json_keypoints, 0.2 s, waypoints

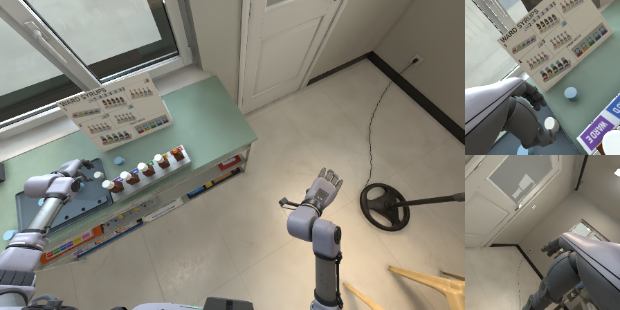R 390 -304 244, 37 -38 -85, 75 -42 52, 96, tips 15 -12 123, 26 105 124, 5 106 125, -16 106 122, -40 102 103. L 368 683 121, -1 -1 -100, -90 -43 1, 47, tips 15 -16 125, 23 -78 125, 5 -78 125, -11 -40 66, -27 -38 59. Base. Camera 216 6 916, 36 4 -93, 10 -99 0
{"right": {"points": [345.4, -258.0, 346.0, 346.3, -279.8, 214.6, 433.3, -328.0, 274.3], "thumb": [15.0, -12.1, 123.1], "index": [25.9, 105.5, 124.4], "middle": [5.0, 106.3, 125.3], "ring": [-16.1, 106.2, 121.7], "little": [-39.7, 102.0, 103.2]}, "left": {"points": [368.3, 684.8, 241.3, 337.6, 669.1, 121.7, 397.8, 697.6, 121.0], "thumb": [15.2, -16.1, 124.6], "index": [23.3, -77.6, 125.2], "middle": [5.0, -77.8, 125.4], "ring": [-11.3, -39.9, 66.1], "little": [-27.1, -37.6, 59.2]}, "base": [0.0, 0.0, 0.000]}

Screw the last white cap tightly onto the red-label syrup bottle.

{"right": {"thumb": [15.0, -12.0, 123.1], "index": [25.9, 105.4, 124.4], "ring": [-16.1, 106.2, 121.8]}, "left": {"points": [355.2, 722.9, 231.3, 329.5, 700.6, 111.5, 380.0, 744.2, 111.2], "thumb": [15.5, -15.6, 124.6], "index": [23.1, -77.7, 125.2], "middle": [5.0, -77.4, 125.4], "ring": [-11.3, -40.5, 65.5], "little": [-27.4, -37.6, 58.8]}, "base": [-0.1, 0.2, 0.000]}
